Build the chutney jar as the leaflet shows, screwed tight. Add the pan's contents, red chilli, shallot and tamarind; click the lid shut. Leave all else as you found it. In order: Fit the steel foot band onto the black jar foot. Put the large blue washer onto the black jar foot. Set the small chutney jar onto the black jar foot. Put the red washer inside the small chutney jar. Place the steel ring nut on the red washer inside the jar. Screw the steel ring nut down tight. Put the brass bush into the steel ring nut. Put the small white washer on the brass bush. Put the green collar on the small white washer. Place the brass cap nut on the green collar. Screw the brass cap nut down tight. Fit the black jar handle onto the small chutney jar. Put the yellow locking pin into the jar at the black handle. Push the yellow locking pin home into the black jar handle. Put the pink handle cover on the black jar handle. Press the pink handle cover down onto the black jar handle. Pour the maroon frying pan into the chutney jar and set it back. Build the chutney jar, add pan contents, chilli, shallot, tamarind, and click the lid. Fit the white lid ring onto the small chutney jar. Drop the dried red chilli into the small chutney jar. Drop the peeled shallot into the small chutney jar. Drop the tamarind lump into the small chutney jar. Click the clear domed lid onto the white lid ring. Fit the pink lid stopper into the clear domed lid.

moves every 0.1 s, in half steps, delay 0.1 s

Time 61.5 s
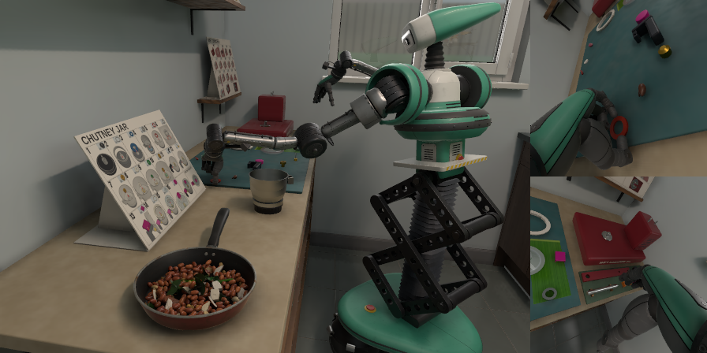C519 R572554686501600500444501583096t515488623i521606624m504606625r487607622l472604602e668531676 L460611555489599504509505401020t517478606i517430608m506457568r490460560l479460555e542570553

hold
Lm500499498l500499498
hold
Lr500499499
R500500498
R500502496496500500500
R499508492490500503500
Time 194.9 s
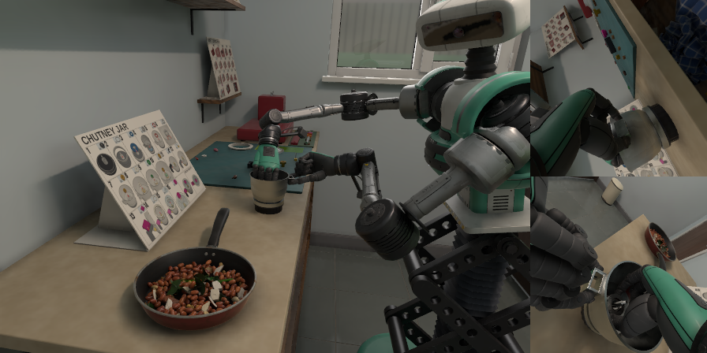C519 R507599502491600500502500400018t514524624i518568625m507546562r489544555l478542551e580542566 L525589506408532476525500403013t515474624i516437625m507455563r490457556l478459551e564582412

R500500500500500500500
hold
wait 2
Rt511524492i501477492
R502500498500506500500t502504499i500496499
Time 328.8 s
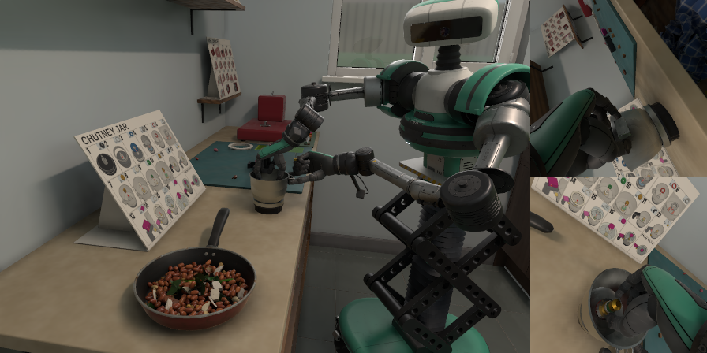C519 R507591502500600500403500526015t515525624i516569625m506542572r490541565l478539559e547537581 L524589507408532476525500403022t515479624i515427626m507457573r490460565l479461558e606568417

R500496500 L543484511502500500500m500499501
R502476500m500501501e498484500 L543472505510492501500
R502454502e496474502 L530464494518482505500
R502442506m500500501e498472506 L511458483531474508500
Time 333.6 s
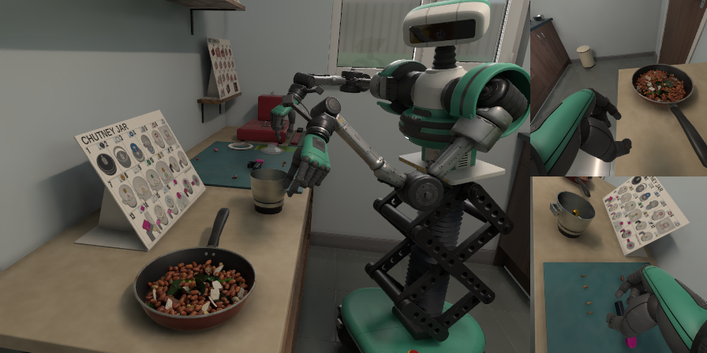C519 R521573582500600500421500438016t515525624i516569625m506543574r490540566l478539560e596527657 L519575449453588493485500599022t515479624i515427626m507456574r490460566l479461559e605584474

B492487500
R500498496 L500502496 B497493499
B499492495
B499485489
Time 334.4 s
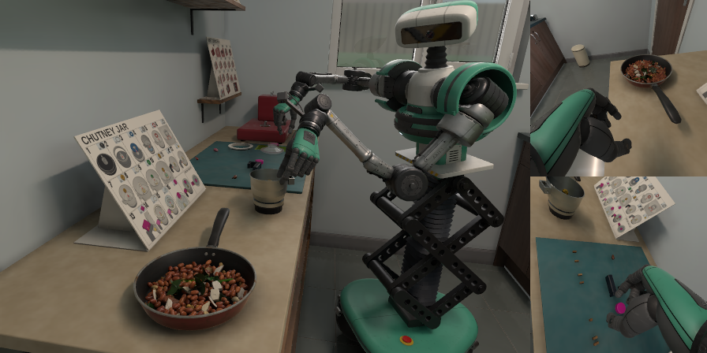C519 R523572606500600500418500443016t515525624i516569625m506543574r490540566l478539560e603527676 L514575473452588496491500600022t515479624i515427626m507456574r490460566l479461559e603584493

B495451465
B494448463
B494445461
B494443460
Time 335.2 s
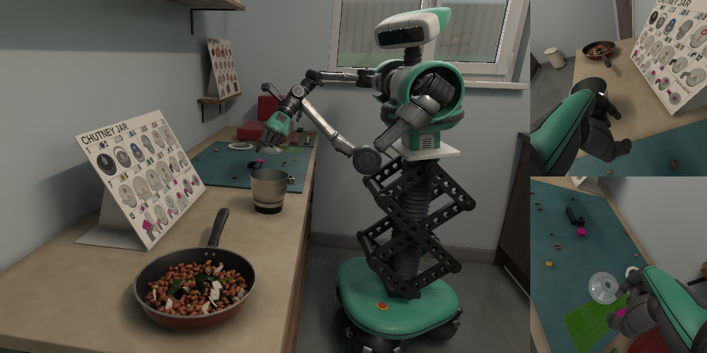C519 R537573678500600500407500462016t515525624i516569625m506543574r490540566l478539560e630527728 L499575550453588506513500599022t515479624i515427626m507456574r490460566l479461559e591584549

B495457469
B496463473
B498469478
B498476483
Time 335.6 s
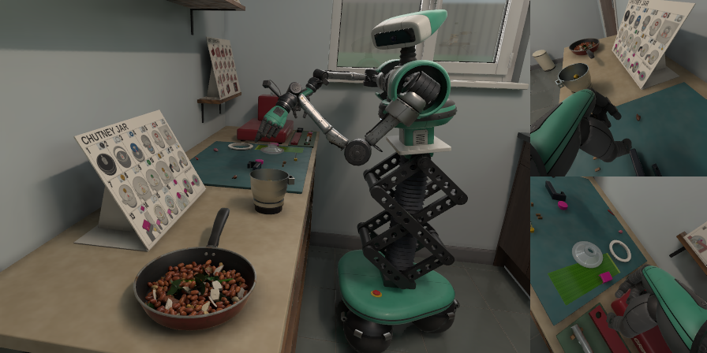C519 R548573705500600500404500470016t515525624i516569625m506543574r490540566l478539560e645527748 L498575582453588510521500598022t515479624i515427626m507456574r490460566l479461559e589584573

B499485490
B499493495
hold
hold
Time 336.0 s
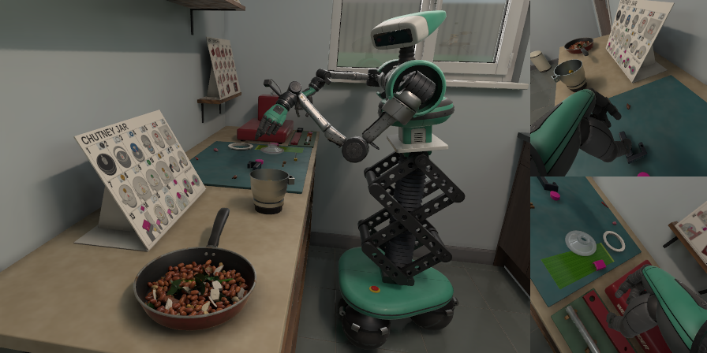C519 R551573713500600500404500473016t515525624i516569625m506543574r490540566l478539560e651527756 L498575592454588511524500597022t515479624i515427626m507456574r490460566l479461559e589584582

hold
hold
hold
hold
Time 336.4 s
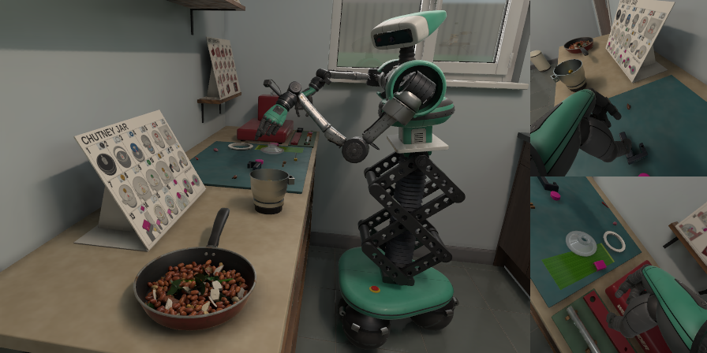C519 R551573713500600500404500473016t515525624i516569625m506543574r490540566l478539560e652527756 L498575591454588511524500597022t515479624i515427626m507456574r490460566l479461559e589584582

hold
L500524498t500502500i500498500
L500552498t500508500i500493500
L498578498t500513500i500488500
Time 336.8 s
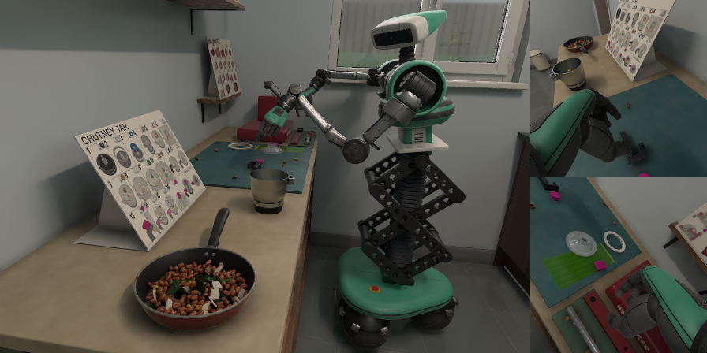C519 R551572713500600500404500473016t515525624i516569625m506543574r490540566l478539560e652527756 L498579591454588511524500597024t515480624i515426626m507456574r490460566l479461559e590585582

L498588498t500516500i500484500e532524475
L500578498t500518500i500483500e523518462
L500558496500502500500t500514500i500487500e513510461
L500530498e506504475
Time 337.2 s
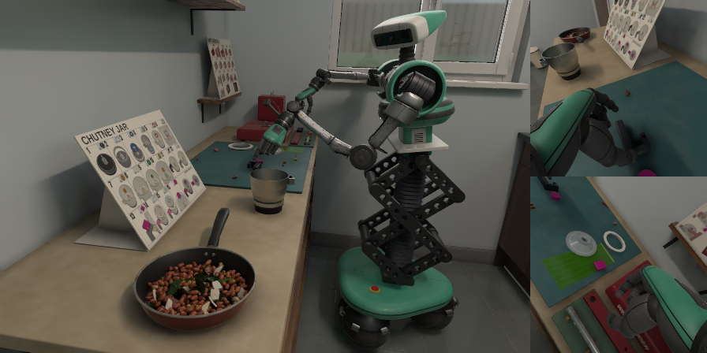C519 R551572713500600500404500473016t515525624i516569625m506543574r490540566l478539560e652527756 L498595590454588511524500597053t514499625i515406626m507456574r490460566l479461559e596589578

hold
hold
hold
L502498500496508500500e496498478
L502496498490520499500e494496456
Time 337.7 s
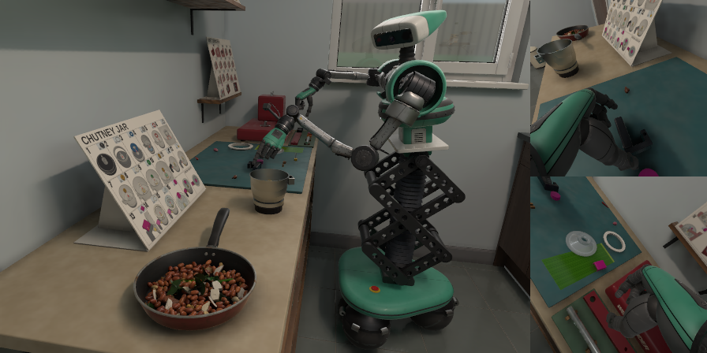C519 R551572713500600500404500473016t515525624i516569625m506543574r490540566l478539560e652527755 L498598590454588512525500597061t514505624i515402626m507456574r490460566l479461559e597590575

L502492494482532495500
L503488494475542494500
L503486494471548494500
L503486494469548494500
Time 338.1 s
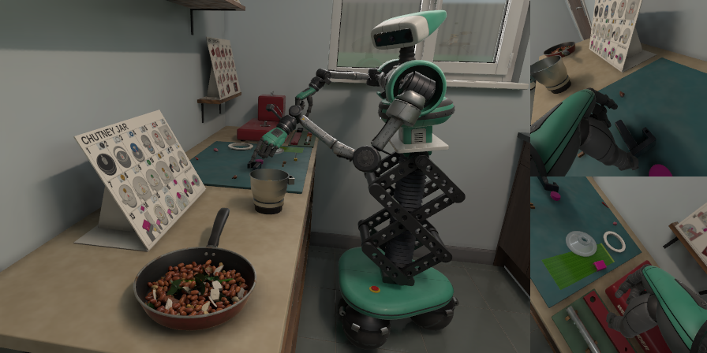C519 R551572713500600500404500473016t515525624i516569625m506543574r490540566l478539560e652527755 L499596590458590510545511589061t514505624i515402626m507456574r490460566l479461559e597589565

L503486494469550492500
L503488494469550492500
L505488492471550494500
L507490489471550494500
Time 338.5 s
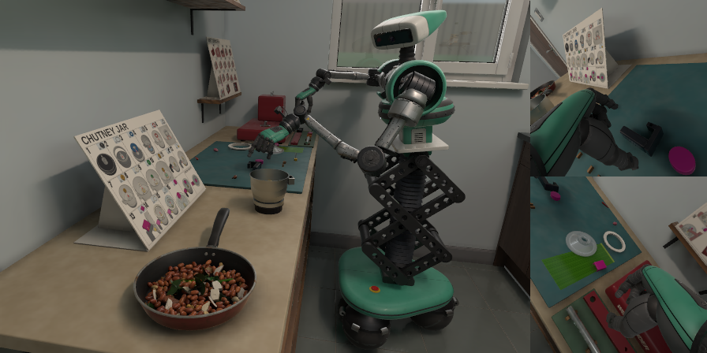C519 R551572713500600500404500473016t515525624i516569625m506543574r490540566l478539560e652527755 L500594588465594503574525562061t514505624i515402626m507456574r490460566l479461559e598587554

L507492489471550492500
L507496489471550492500
L509498489469550494500
L509500487469550494500
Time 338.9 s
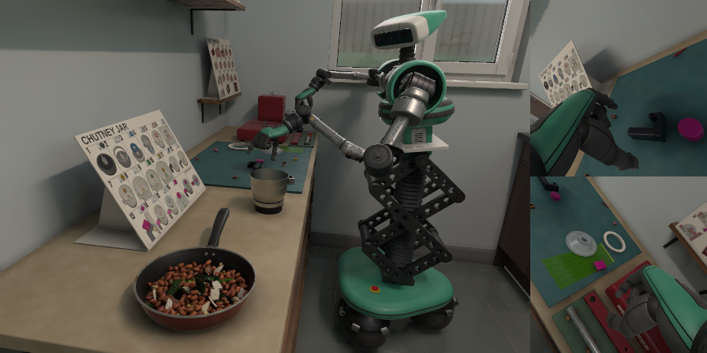C519 R551572713500600500404500473016t515525624i516569625m506543574r490540566l478539560e652527755 L501592586470595494592531524061t514505624i515402626m507456574r490460566l479461559e599583542

L509504487471550492500
L509506489471550492500
L507508491471550494500
L505508492471550494500
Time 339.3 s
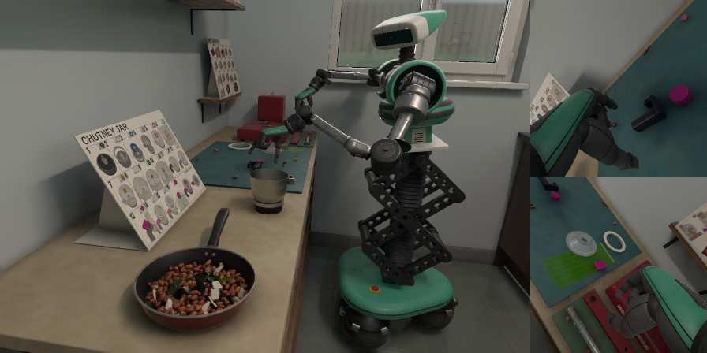C519 R551572713500600500404500473016t515525624i516569625m506543574r490540566l478539560e652527755 L503593583470594484595527482061t514505624i515402626m507456574r490460566l479461559e601576531

L505510490471550492500
L507512491471550492500
L505512494471548494500
L505512494473544494500
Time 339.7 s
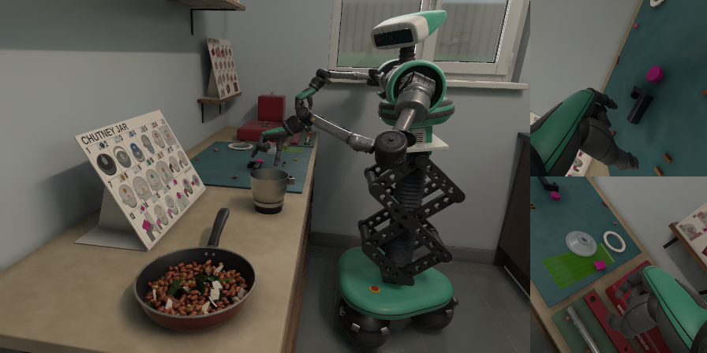C519 R551572713500600500404500473016t515525624i516569625m506543574r490540566l478539560e652527755 L505595582467591475582514444061t514505624i515402626m507456574r490460566l479461559e601568523

L503508494480534496500
L504506496486524497500
L502502498494514497500
hold
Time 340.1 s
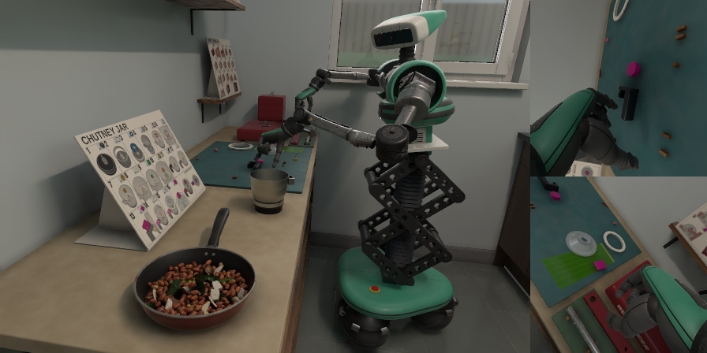C519 R551572713500600500404500473016t515525624i516569625m506543574r490540566l478539560e652527755 L505597580462588470564502423061t514505624i515402626m507456574r490460566l479461559e600563520

L500500500500500500500
hold
hold
hold
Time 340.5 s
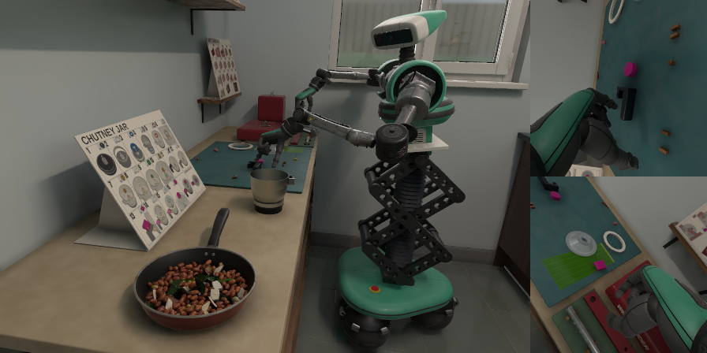C519 R551572713500600500404500473016t515525624i516569625m506543574r490540566l478539560e652527755 L505597580462588470562501422061t514505624i515402626m507456574r490460566l479461559e599563519

hold
L498496502504488500500
L496492504506476502500
L495490506510464503500
L495488508512456503500
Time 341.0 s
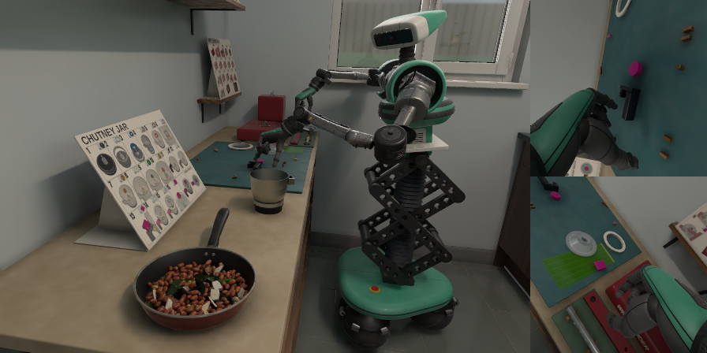C519 R551572713500600500404500473016t515525624i516569625m506543574r490540566l478539560e652527755 L505596581465589469571503430061t514505624i515402626m507456574r490460566l479461559e599564521

L495486510514450503500
L493484509514448503500
L493486509514446503500
L491488511514446505500
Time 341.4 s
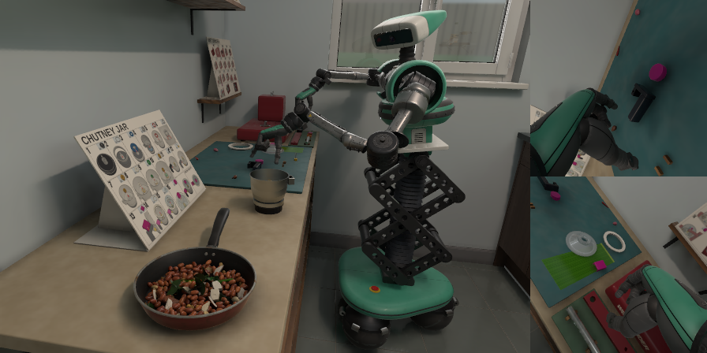C519 R551572713500600500404500473016t515525624i516569625m506543574r490540566l478539560e652527755 L504594582476592468591510461061t514505624i515402626m507456574r490460566l479461559e596571528

L491490513514446505500e472520552
L491492513514446503500
L489494513514448503500
L489496513514448503500
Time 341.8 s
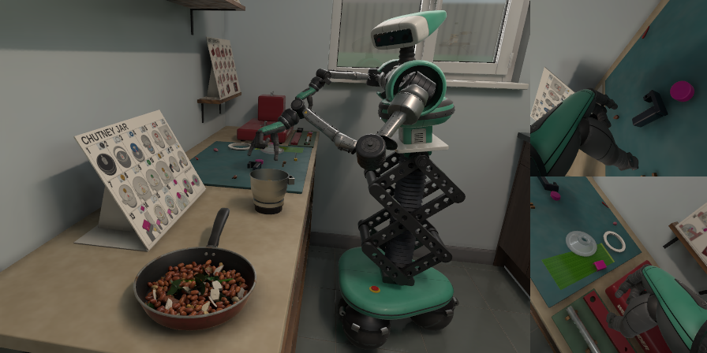C519 R551572713500600500404500473016t515525624i516569625m506543574r490540566l478539560e651527755 L502592585486595471599515501061t514505624i515402626m507456574r490460566l479461559e591575539

L491498513514446503500
L491498511514446503500
L489500511514448503500
L491504511512448503500
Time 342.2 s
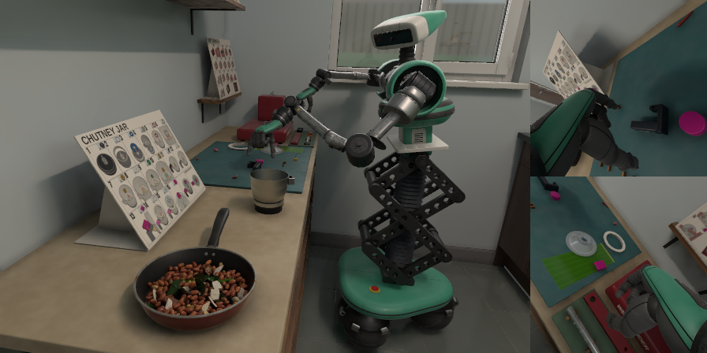C519 R551572713500600500404500473016t515525624i516569625m506543574r490540566l478539560e652527755 L500592587495597478590514541061t514505624i515402626m507456574r490460566l479461559e585578553

L493506509512448503500
L493506509514448505500
L493508507514446505500e482486548
L495510506514446503500
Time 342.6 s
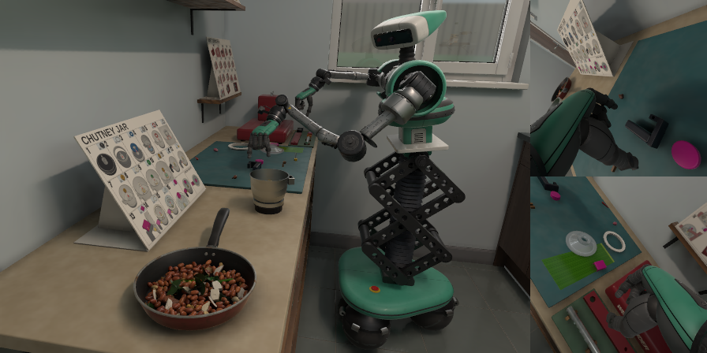C519 R551572713500600500404500473016t515525624i516569625m506543574r490540566l478539560e651527755 L499594590499599488567510573061t514505624i515402626m507456574r490460566l479461559e581577565

L494510504514450503500
L496510504514454503500e492492551
L496506502510464503500e498496550
L498506504506474502500e502498544
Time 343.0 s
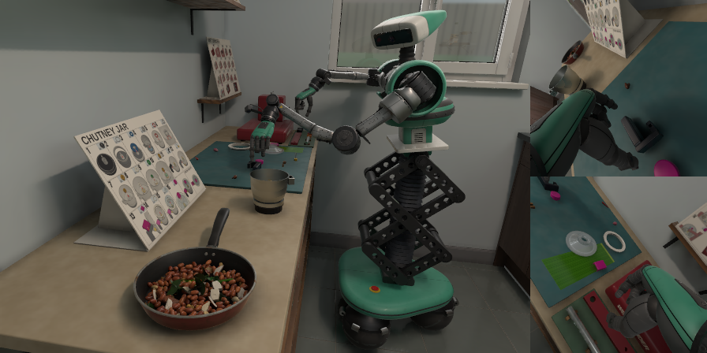C519 R551573713500600500404500473016t515525624i516569625m506543574r490540566l478539560e652527755 L498596591500600498536501593061t514505624i515402626m507456574r490460566l479461559e578574575

hold
L500502500502496500500
hold
hold
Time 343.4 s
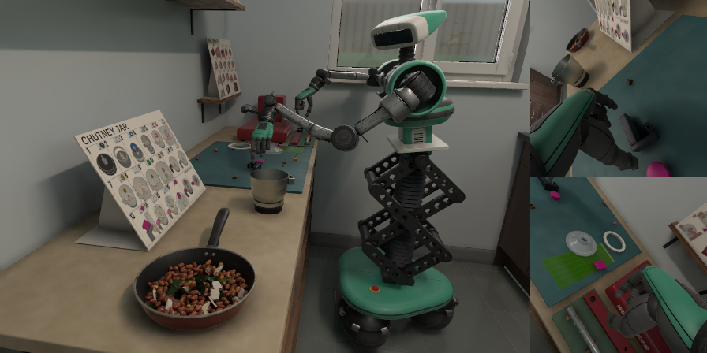C519 R551572713500600500404500473016t515525624i516569625m506543574r490540566l478539560e652527756 L497597591500600501528499596061t514505624i515402626m507456574r490460566l479461559e578574581

L500512502498496500500
L502524504498492500500
L502528504
L500526500
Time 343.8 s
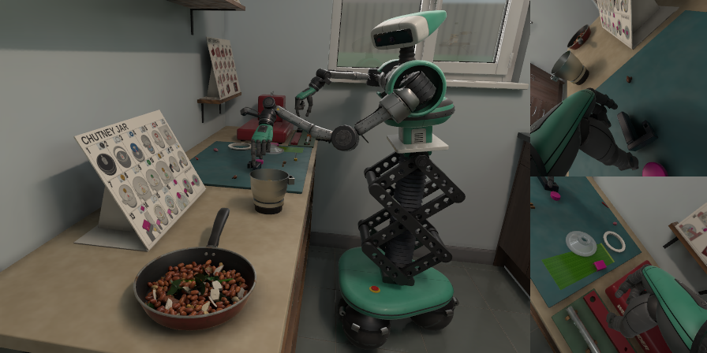C519 R551572713500600500404500473016t515525624i516569625m506543574r490540566l478539560e652527755 L497600592500600500525500597061t514505624i515402626m507456574r490460566l479461559e578574582

L500524500
L500522500
hold
L500504500
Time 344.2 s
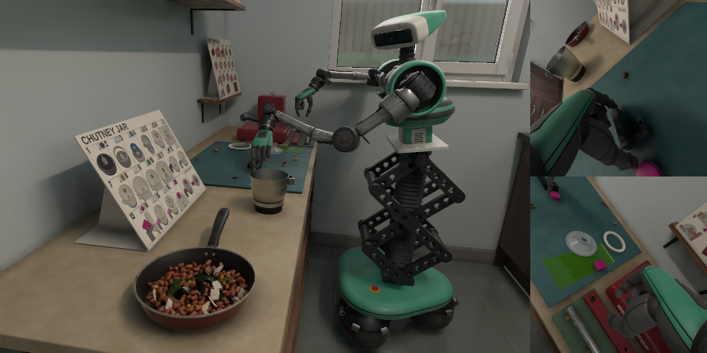C519 R551572713500600500404500473016t515525624i516569625m506543574r490540566l478539560e652527755 L497605592500600500524500597061t514505624i515402626m507456574r490460566l479461559e579575582

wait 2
Lt500498500i500501500
Lt500496500i500504500
Lt500496500
Lt500496500
Lt500496500i500503500
Lt500496500
Lt500496500i500503500
